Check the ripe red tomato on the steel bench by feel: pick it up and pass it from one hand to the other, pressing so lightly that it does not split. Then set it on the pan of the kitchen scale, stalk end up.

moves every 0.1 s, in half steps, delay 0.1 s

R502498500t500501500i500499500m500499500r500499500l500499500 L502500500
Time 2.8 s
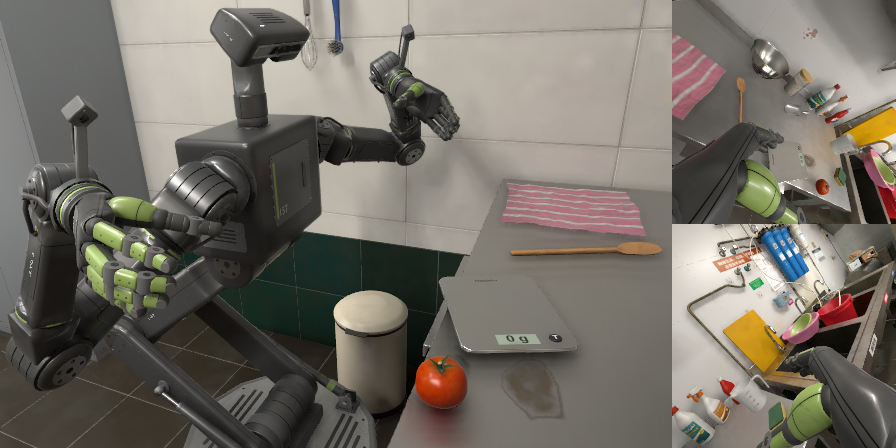C523 R461550356597523488491490401096t515488623i521606624m504606625r487607622l472604602e387611400 L540546496478525406407466513096t515512623i521394624m504394625r487393622l472396602e542585590

R512508503498496502500t500505501i500495501m500495500r500495500l500497502
R527522506495490503500t500504501i500494501
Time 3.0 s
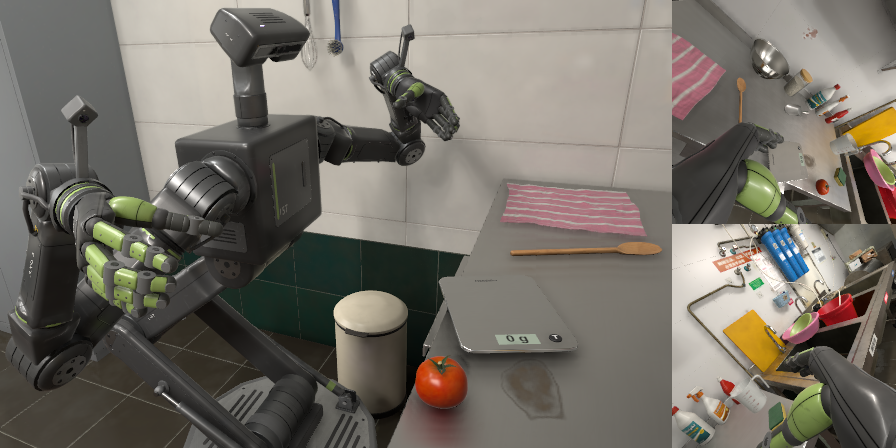C523 R461550356597523489491489401096t515489623i521605625m504606625r487606622l472603603e387611400 L540546496478525406407467513096t515512623i521394624m504394625r487393622l472396602e542585590

R549538511493482505500t500505501i500495501m500495500r500495500
R567552513489476506500t500504501i500498500m500500501r500497500l500497502
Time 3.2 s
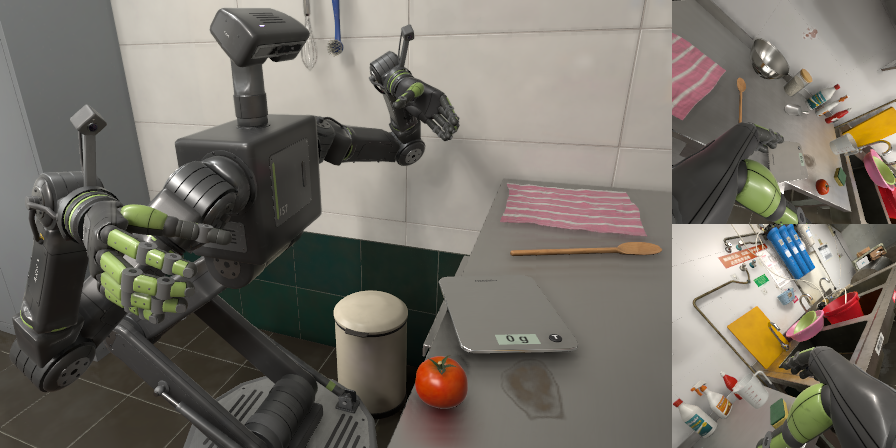C523 R465553357597524493496487401094t515492624i521600625m504602625r488602622l472602604e387612401 L540546496478525406407467513096t515512623i521394624m504394625r487393622l472396602e542585590

R577560515486472507500t500509502i500497501m500499500
R578564517484472509500t500501500i500499500
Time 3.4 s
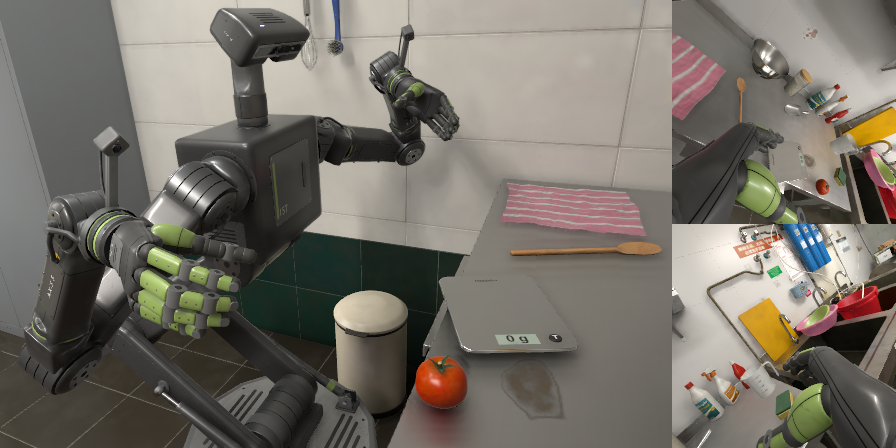C523 R473560359597526501506482402090t515495625i521599625m504602626r488600622l472600605e388615403 L540546496478525406407467513096t515512623i521394624m504394625r487393622l472396602e542585590

R578564517484472509500t500506501i500497501m500497500
R578562517486470507500t500510501i500494501m500496500
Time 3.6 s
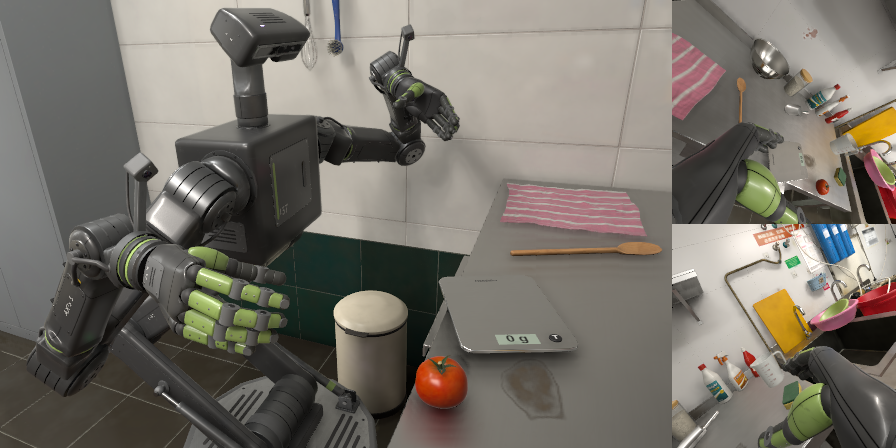C523 R481567362595529510517477404086t515498625i521597626m504600625r488600622l472599605e389618405 L540546496478525406407467513096t515512623i521394624m504394625r487393622l472396602e542585590

R580564518486470507500t500515501i500493501m500496500
R580564518486470509500t500494499i500503499m500500499
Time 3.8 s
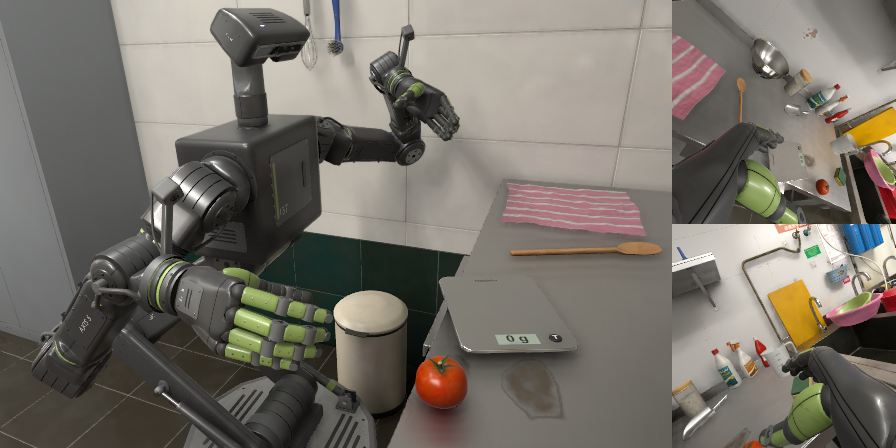C523 R490574364593532520529472408077t515504626i521594627m504598626r488600622l472599605e391619405 L540546496478525406407467513096t515512623i521394624m504394625r487393622l472396602e542585590

R578564517486472509500m500501500
R576564519486472507500e513484468
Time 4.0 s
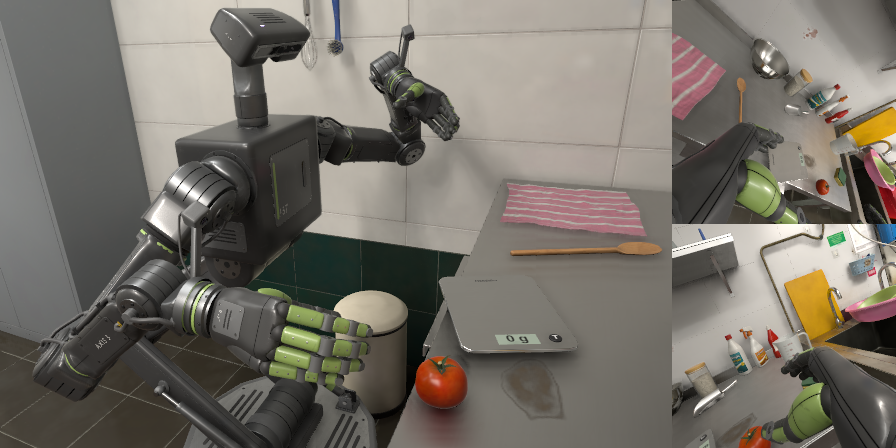C523 R498581366589536528540468414077t515504626i521594626m504598625r488600622l472599605e392619403 L540546496478525406407467513096t515512623i521394624m504394625r487393622l472396602e542585590

R570558518486474507500t500495499e516484465
R560550515488478508500
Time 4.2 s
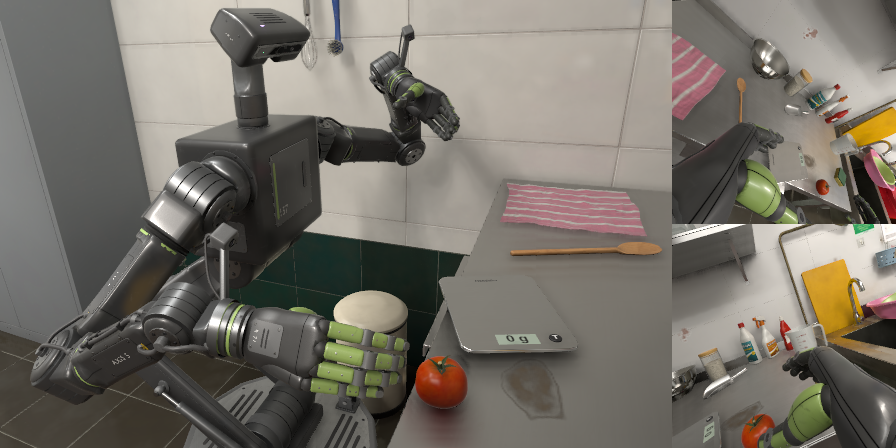C523 R506588369585540535549465420087t515496625i521598625m504598625r488600622l472599605e394617399 L540546496478525406407467513096t515512623i521394624m504394625r487393622l472396602e542585590

R546540514490482506500
R532528511493488503500
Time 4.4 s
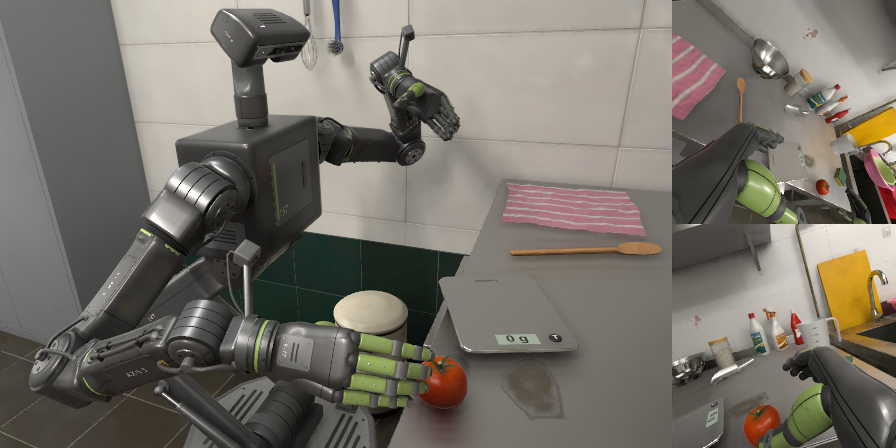C523 R512593371581544540556463426088t515495625i521598625m504598625r488600622l472599605e396616396 L540546496478525406407467513096t515512623i521394624m504394625r487393622l472396602e542585590

R519514506498494502500
hold
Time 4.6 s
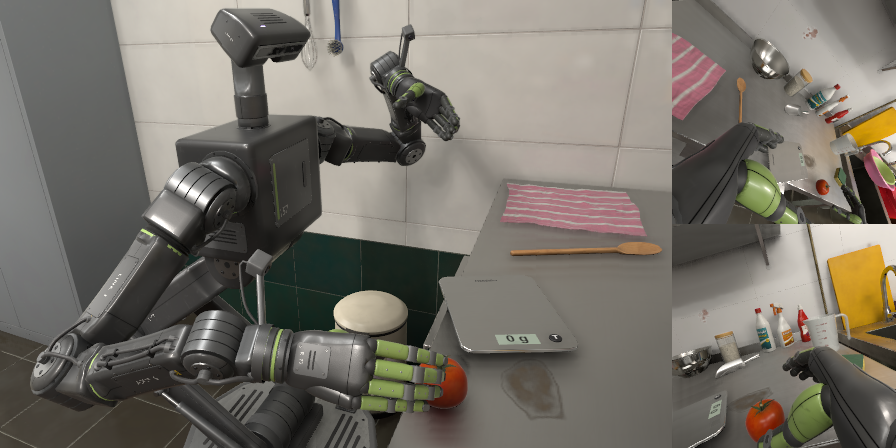C523 R515596372579545542559462429088t515495625i521598625m504598625r488600622l472599605e398616394 L540546496478525406407467513096t515512623i521394624m504394625r487393622l472396602e542585590

hold
hold
R500500500
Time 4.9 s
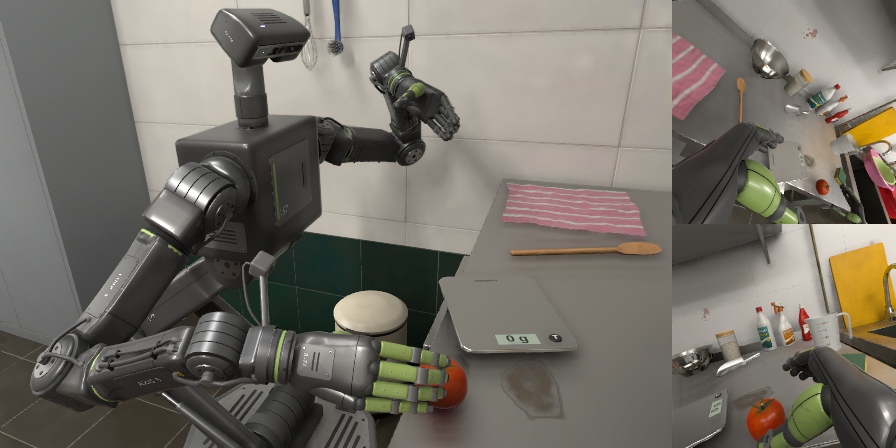C523 R515596372579545542560462429088t515495625i521598625m504598625r488600622l472599605e398615393 L540546496478525406407467513096t515512623i521394624m504394625r487393622l472396602e542585590

R503502503
R514512509
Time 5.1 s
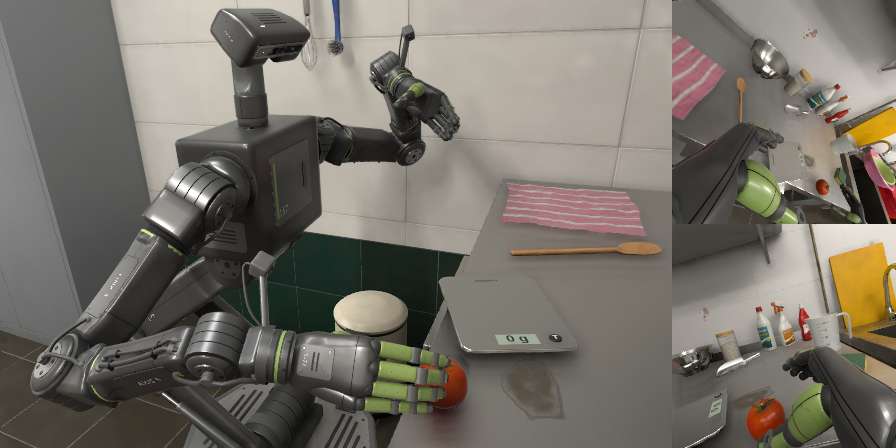C523 R515596372579545542560462429088t515495625i521598625m504598625r488600622l472599605e398615393 L540546496478525406407467513096t515512623i521394624m504394625r487393622l472396602e542585590

R525522516
R534532520
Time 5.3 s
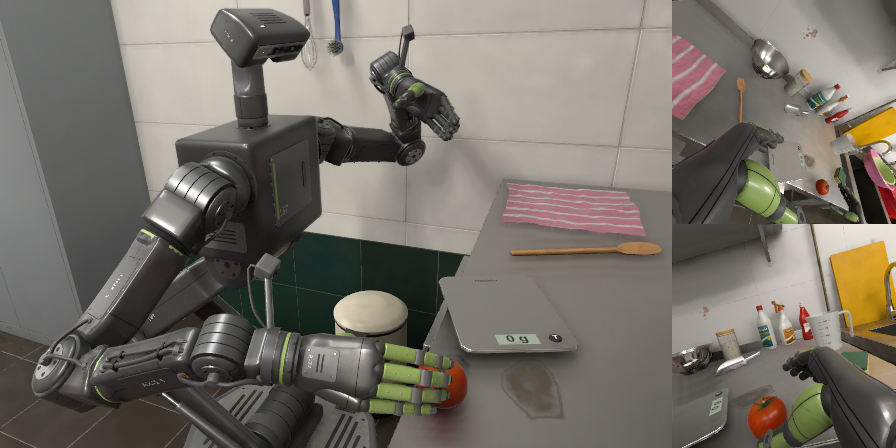C523 R517598373578545542560463429088t515495625i521598625m504598625r488600622l472599605e399616393 L540546496478525406407467513096t515512623i521394624m504394625r487393622l472396602e542585590

R536536522
R533534520
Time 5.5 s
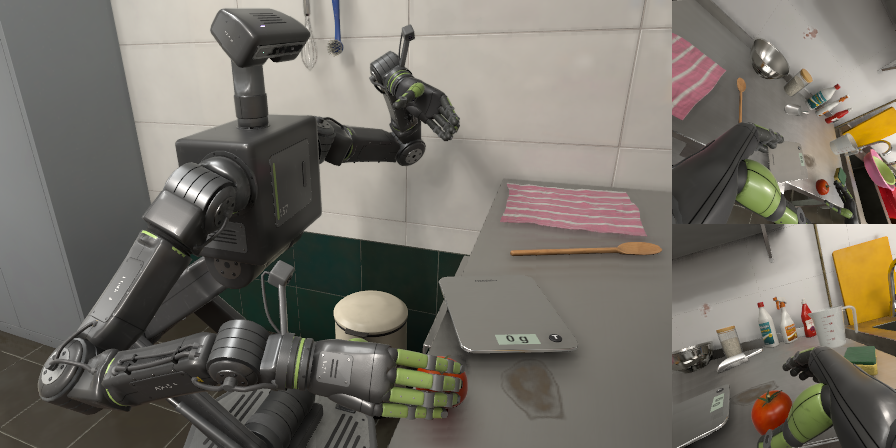C523 R521602375578545542560463429088t515495625i521598625m504598625r488600622l472599605e401617393 L540546496478525406407467513096t515512623i521394624m504394625r487393622l472396602e542585590

R527528516
R520520511
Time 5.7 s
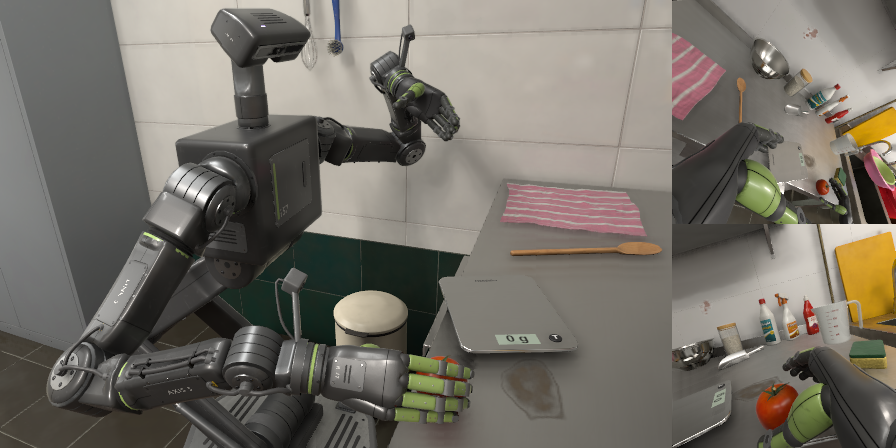C523 R524606377579545542560462429088t515495625i521598625m504598625r488600622l472599605e403619393 L540546496478525406407466513096t515512623i521394624m504394625r487393622l472396602e542585590

R513514507
R507506504
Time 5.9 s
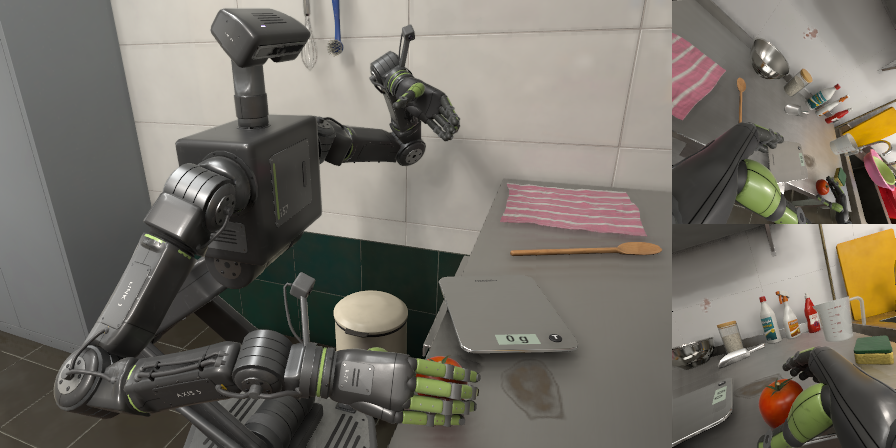C523 R526607378579545542560462429088t515495625i521598625m504598625r488600622l472599605e405621394 L540546496478525406407467513096t515512623i521394624m504394625r487393622l472396602e542585590

hold
R500498500
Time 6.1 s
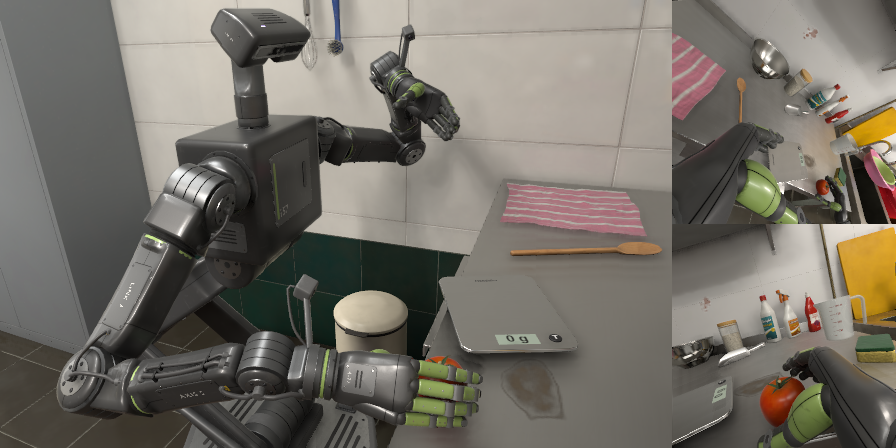C523 R527608379579545542560462429088t515495625i521598625m504598625r488600622l472599605e405621394 L540546496478525406407467513096t515512623i521394624m504394625r487393622l472396602e542585590

Rt500506500i500493500m500493500r500493500l501496502
Rt500511500i500488500m500488500r500488500l501492503
Rt500511500i500489500m500488500r500488500l501491504
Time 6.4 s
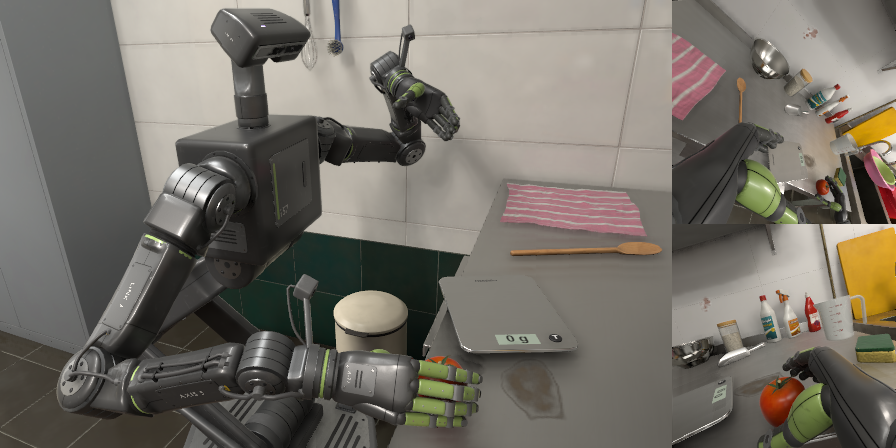C523 R527608379579545542560462429085t515496625i521597626m504597626r488598622l472599605e405621394 L540546496478525406407467513096t515512623i521394624m504394625r487393622l472396602e542585590

Rt500510500i500489500m500488500r500488500l500491502
Rt500510500i500490500m500494500r500490500l500492501
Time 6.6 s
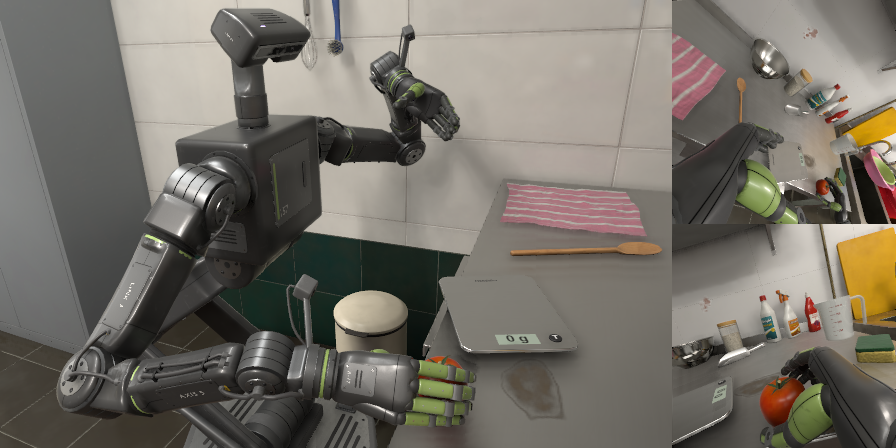C523 R527608379579545542560462429068t515504625i521588625m504588626r488589622l473592608e405621394 L540546496478525406407467513096t515512623i521394624m504394625r487393622l472396602e542585590

Rt500509500i500495500m500495500r500495500l500494500
Rt500503500i500496500m500495500r500496500l500495500
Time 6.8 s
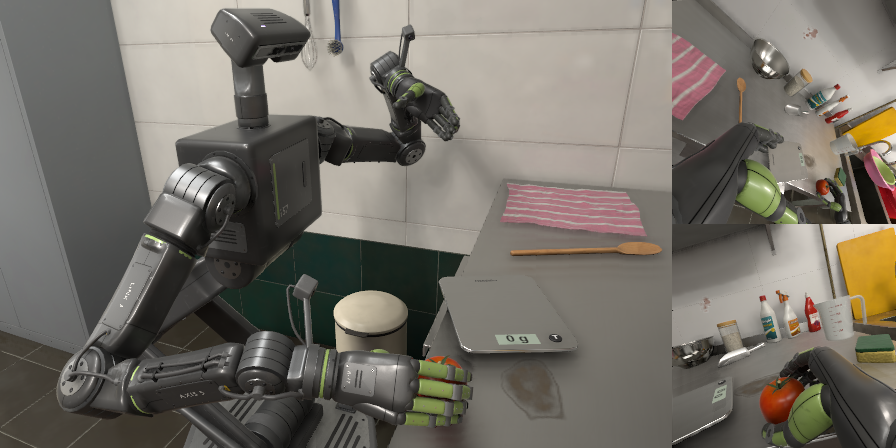C523 R527608379579545542560462429061t515507625i521582626m504585626r488582622l473586609e405621394 L540546496478525406407466513096t515512623i521394624m504394625r487393622l472396602e542585590

Rt500497500l500496500
Rm500498500
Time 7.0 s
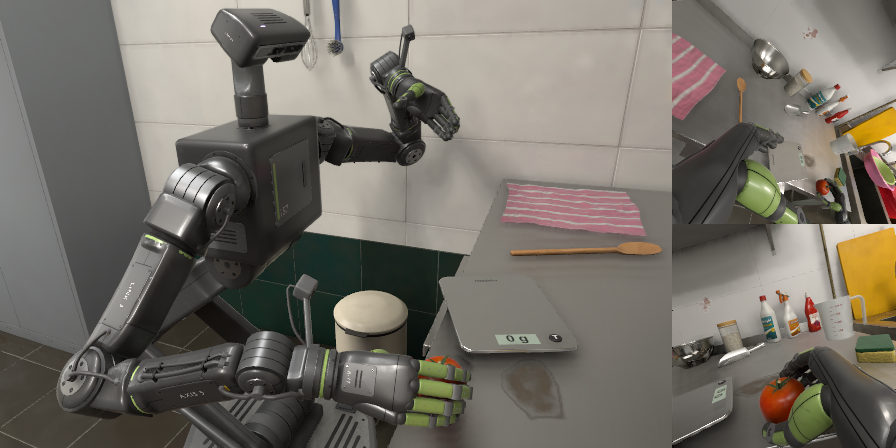C523 R527608379579545542560462429060t515507625i521582626m504584626r488580622l473582609e405621394 L540546496478525406407466513096t515512623i521394624m504394625r487393622l472396602e542585590

Rt500505500i500499500m500499499r500498500l500498500
hold
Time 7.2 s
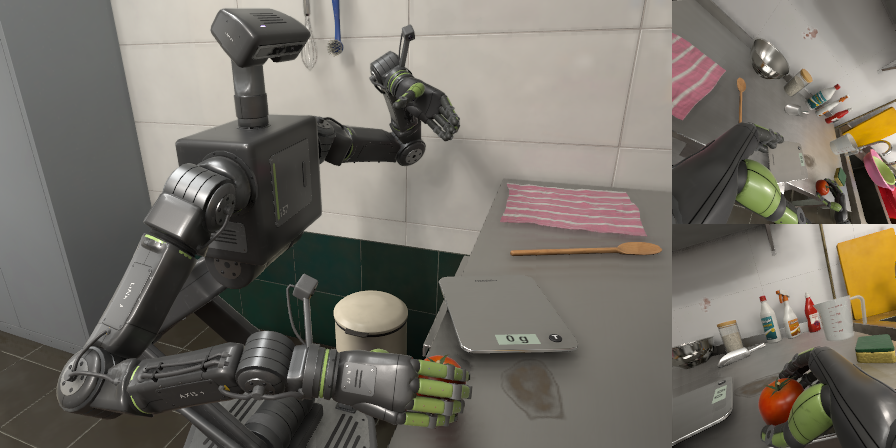C523 R527608379579545542560462429062t515505625i521580626m504583626r488579622l473581609e405621394 L540546496478525406407467513096t515512623i521394624m504394625r487393622l472396602e542585590

hold
hold
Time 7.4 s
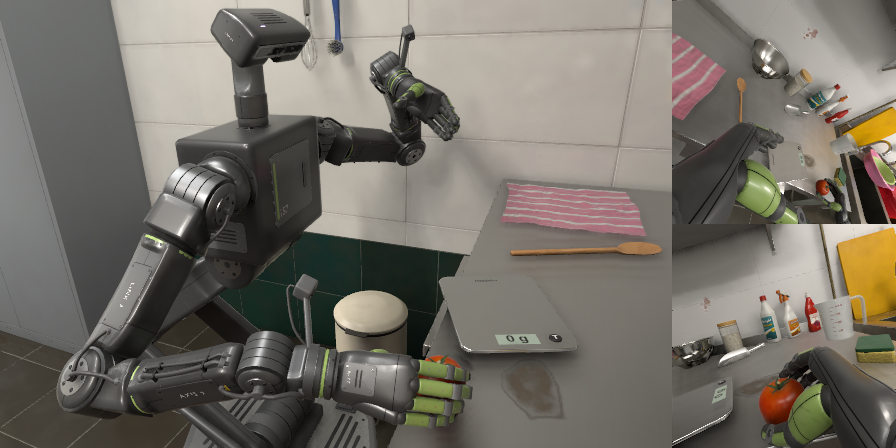C523 R527608379579545542560462429061t515506625i521581626m504584625r488578622l473580609e405621394 L540546496478525406407467513096t515512623i521394624m504394625r487393622l472396602e542585590

R502486502 L508504483504498499500t500496501i500505501m500505500r500505500l500503502
R505470505i500498500m500498500 L517512463507494497500
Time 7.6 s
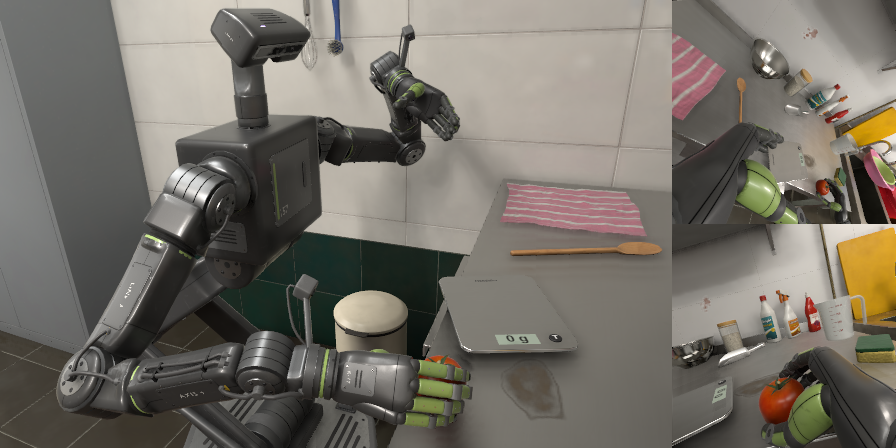C523 R527608379578545542560463429061t515507625i521581626m504584625r488578622l473580609e405621394 L540546495478525406407467512096t515512623i521394624m504394625r487393622l472396602e542585590

R515452516498500500500 L526518440511492496500i500507501m500505500r500505500l500503502
R526442532496500499500 L531522425513490495500t500495500m500505500r500505500l500504502
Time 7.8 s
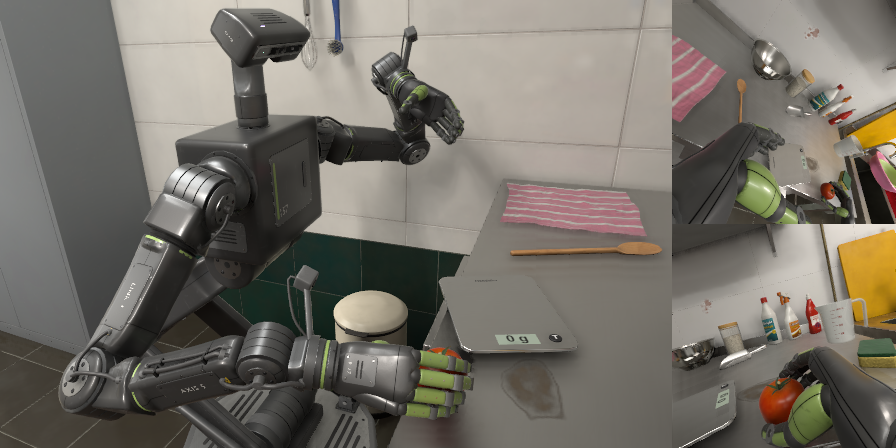C523 R527604380579545542560463429061t515507625i521581626m504584625r488578622l473580609e406621394 L543548490481529406406467509095t515508624i521399625m504398625r488398622l472398604e544583587

R541440554494500501500 L535524418516488493500t500490502i500504501m500502500
R552444571492502500500 L537524416516488493500t500497500i500501500m500503500
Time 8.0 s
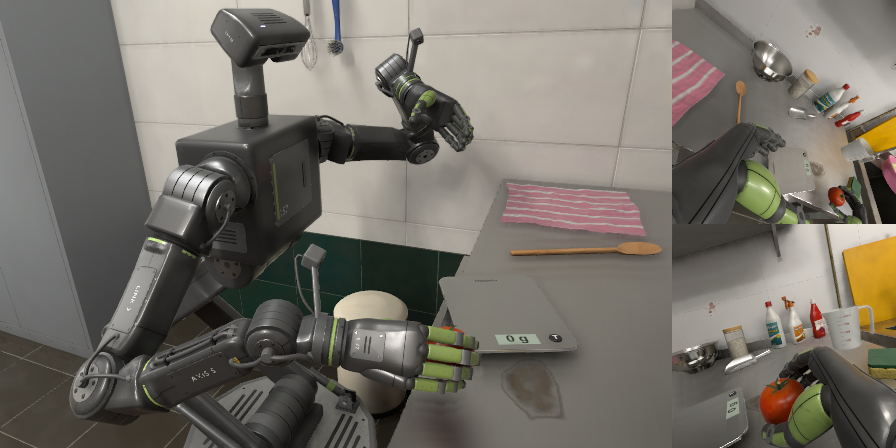C523 R531598384579546541560461430061t515507625i521581626m504584625r488578622l473580609e411622392 L546551481485535407405469504089t515506624i521402626m504401625r488400622l472401605e549581579

R558452579492504498500l500499500 L537522418516488493500t500491501i500505500m500503500
R561460583492504498500 L535522418516486493500t500503499i500498499m500501500
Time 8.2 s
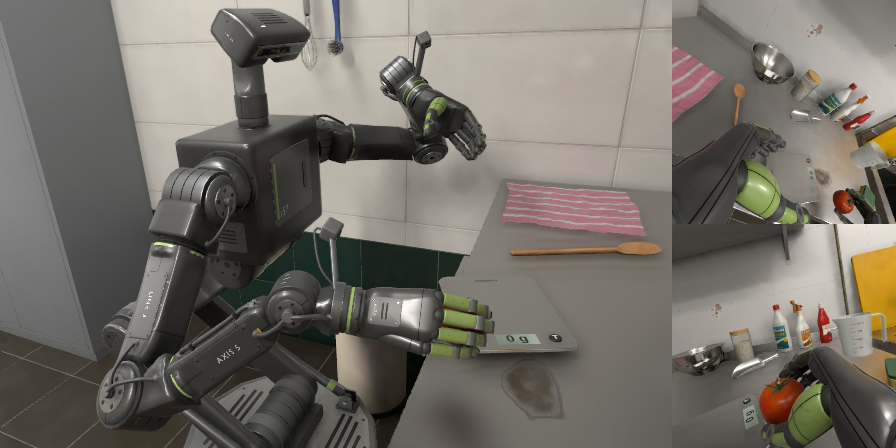C523 R537592392579547539559459431061t515507625i521581626m504584625r488578622l473580609e420625391 L551554472490541409404471498084t515502625i521404626m504402625r488402622l472402606e554579569

R562466588490502498500 L535524418516486493500i500498499
R564472590490502498500 L533526417516488493500t500505499i500497500
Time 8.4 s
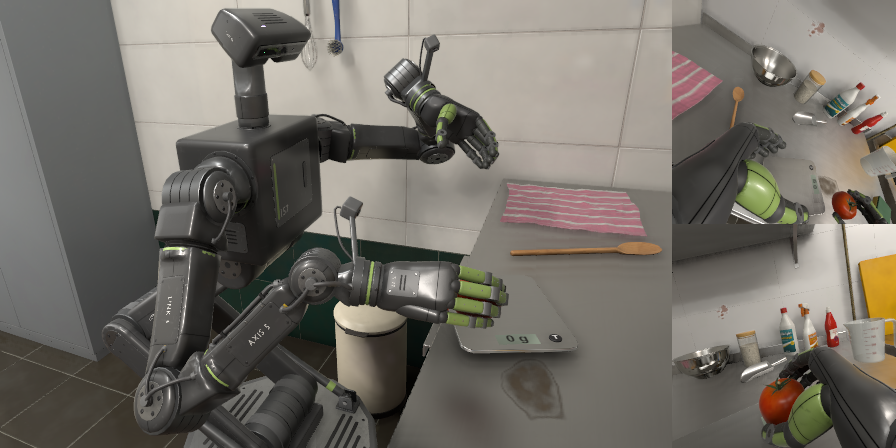C523 R544588401580548537558457431061t515507625i521581626m504584625r488578622l473579609e432628392 L554557463495547412404474492082t515500625i521404626m504403625r488402622l472402606e556576560

R564476590492502498500 L532530419516488493500
R560480587492504498500 L530532421515488495500
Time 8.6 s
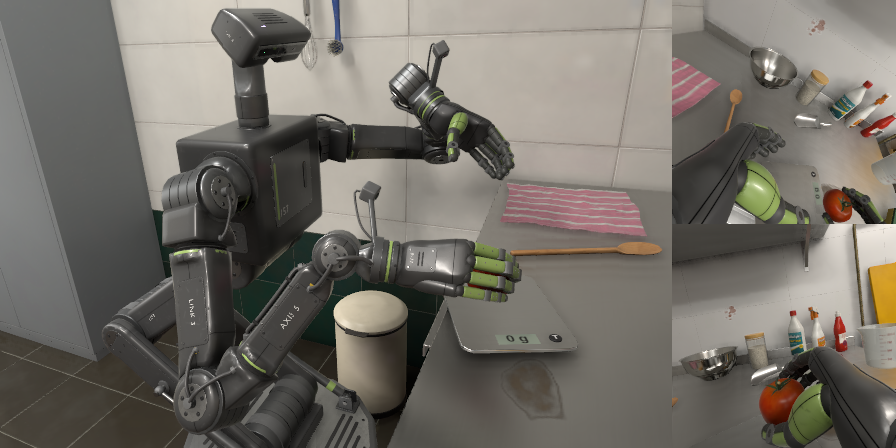C523 R551586411580549535557454432061t515507625i521581626m504584625r488578622l473579609e445631396 L558561454500552415404477486087t515504624i521402625m504402625r488402622l472402606e558574550

R554482578492504498500 L524530430513488495500
R544486567492502498500 L517528442511490494500
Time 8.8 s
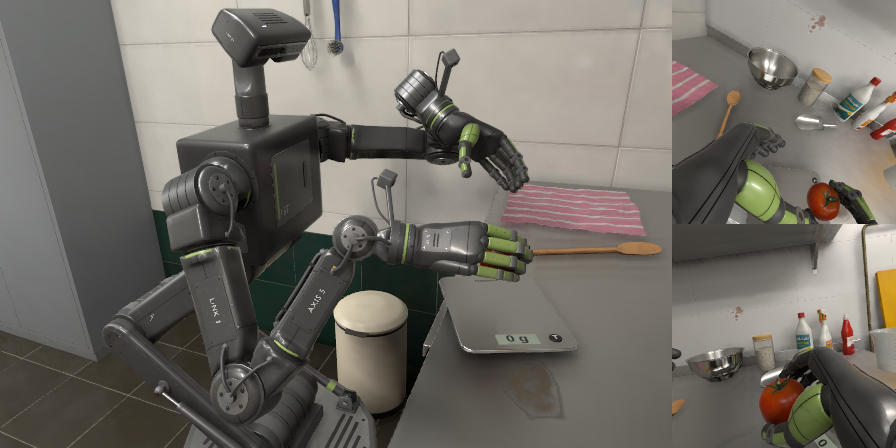C523 R558584420581549532556452432061t515507625i521581626m504584625r488578622l473579609e457632402 L562565445504557418404480481087t515504624i521402626m504402625r488402622l472402606e558573542

R532490548494500499500 L511522461507494495500
R521494533496500499500 L508514475504496499500
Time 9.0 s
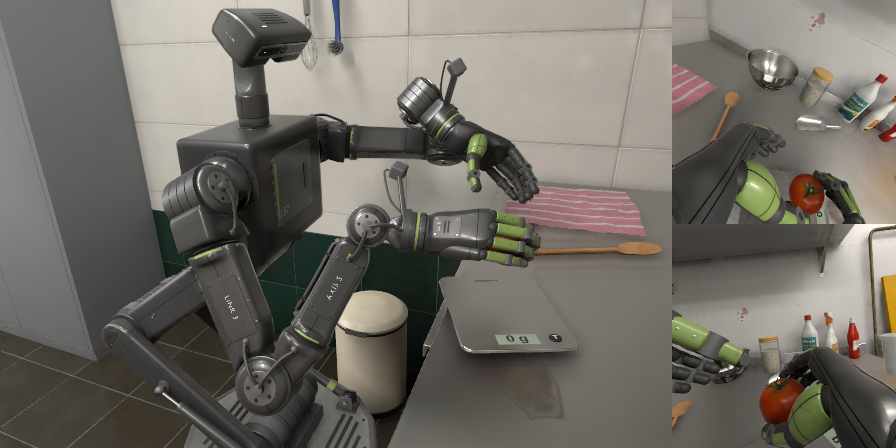C523 R562583426581550530555450433061t515507625i521581626m504584625r488578622l473579609e465633407 L564568439508561421404483477087t515504624i521403626m504402625r488402622l472402606e558571535

R509496516 L505506489
hold
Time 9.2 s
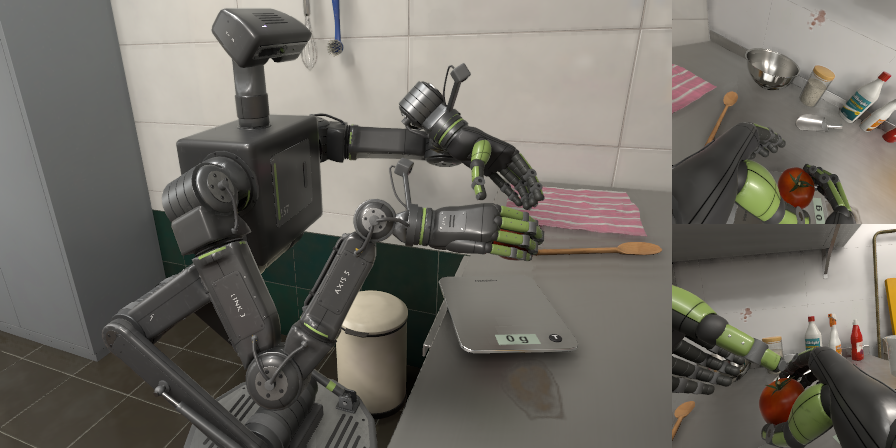C523 R564582429582550530555449434061t515507625i521581626m504584625r488578622l473579609e469633410 L565570437509562422405483476087t515504624i521403626m504402625r488402622l472402606e557571533

hold
hold
L498498502
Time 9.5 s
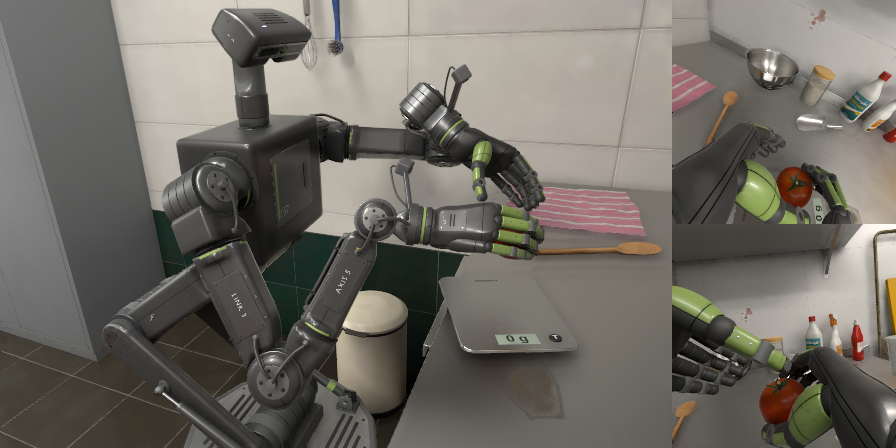C523 R564582429582550530555449434061t515507625i521581626m504584625r488578622l473579609e469633410 L565570437509562422405483475087t515504624i521403626m504402625r488402622l472402606e557571532

hold
R498496502 L495496503
hold
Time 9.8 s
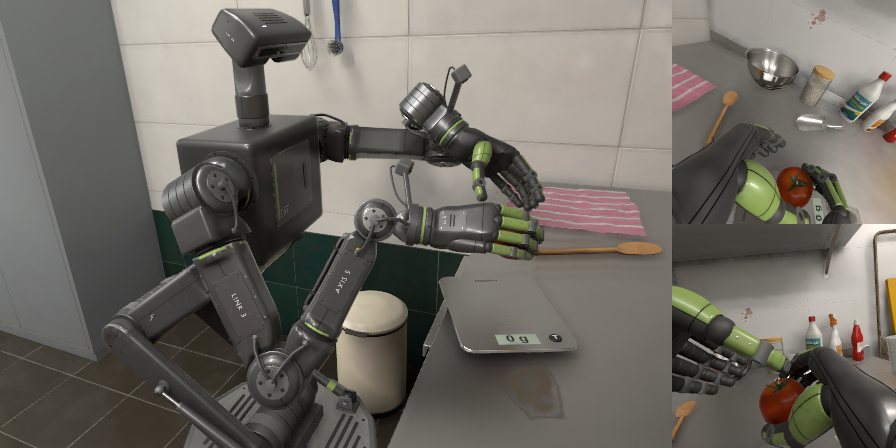C523 R564582429582550530555449434061t515507625i521581626m504584625r488578622l473579609e469633410 L565570437509562422405483475087t515504624i521403626m504402625r488402622l472402606e557572532

L498496502500500498500
R498496502
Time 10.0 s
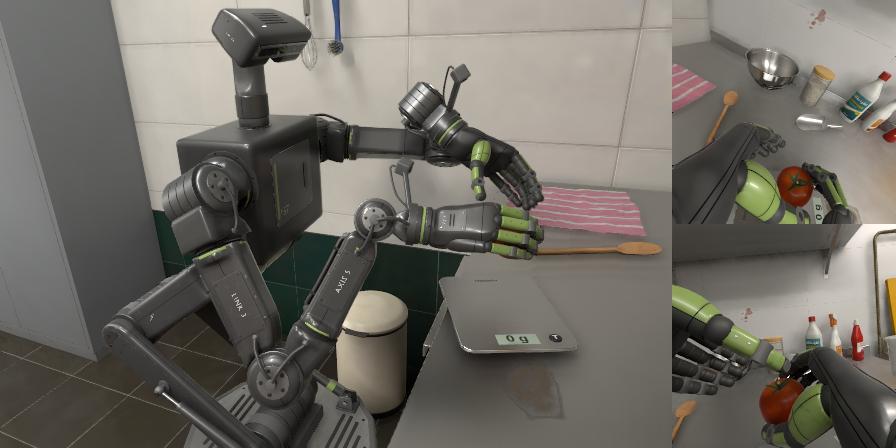C523 R564582429582550530555449434061t515507625i521581626m504584625r488578622l473579609e469633410 L564570437509562422405483475087t515504624i521403626m504402625r488402622l472402606e557571532

hold
L500500500
L502510492
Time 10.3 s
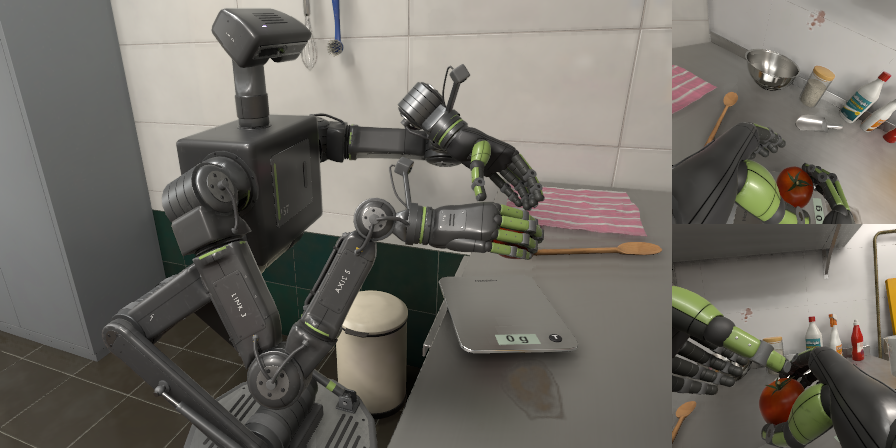C523 R564582429582550530555449434061t515507625i521581626m504584625r488578622l473579609e469633410 L564570437510562422404484475087t515504624i521403626m504402625r488402622l472402606e557571532

L503524484e496522489
L503534476
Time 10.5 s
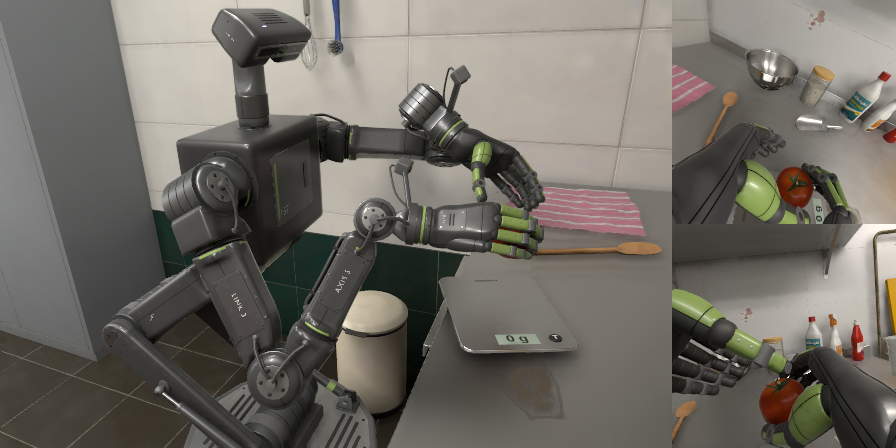C523 R564582429582550530555449434061t515507625i521581626m504584625r488578622l473579609e469633410 L565571436510562422404484475087t515504624i521403626m504402625r488402622l472402606e557572532

L504538472
L502536472
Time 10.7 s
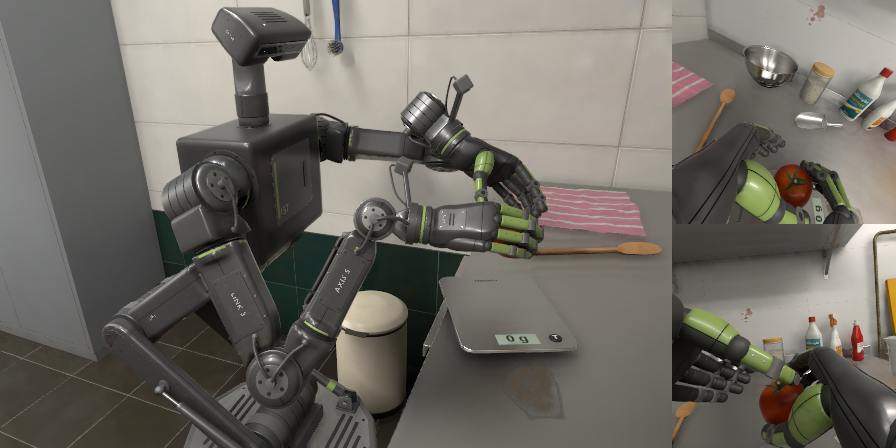C523 R564582429582550530555449434061t515507625i521581626m504584625r488578622l473579609e469632410 L565574434510562422404484475087t515504624i521403626m504402625r488402622l472402606e556575530

L503528478
L502522484
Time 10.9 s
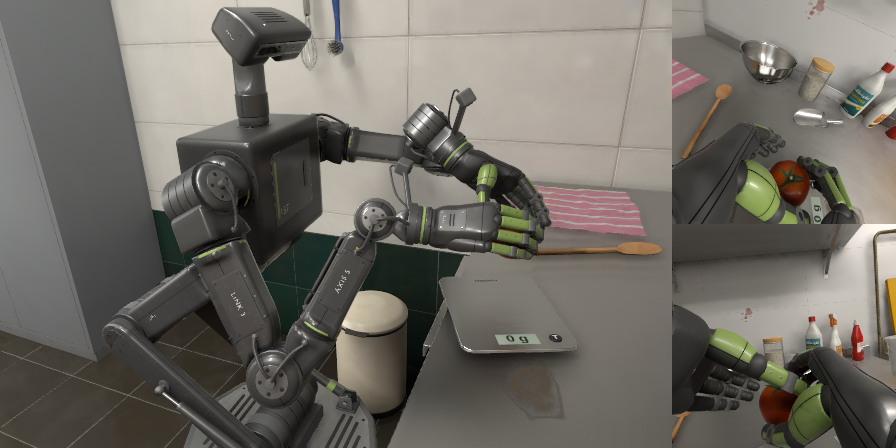C523 R564582429582550530555449434061t515507625i521581626m504584625r488578622l473579609e469632410 L566579430510562422404484475087t515504624i521403626m504402625r488402622l472402606e556577528

L500514490e500496498
hold
